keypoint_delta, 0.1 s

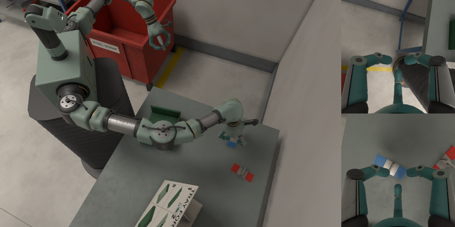R 261 970 416, 24 97 -9, -48 3 -88, 40, tips 0 -28 132, 24 14 133, -24 14 133. L -71 890 924, 36 87 -35, 19 -43 -88, 30, tips 0 23 133, 20 -11 133, -20 -12 133. Base. Camera 1867, -3 87 50, 100 4 0

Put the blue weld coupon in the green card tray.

R508500516502499503498499495t500500500i500500500m499500499 L500500500501498496499502504t500501500i500500500m500500500 B500500500
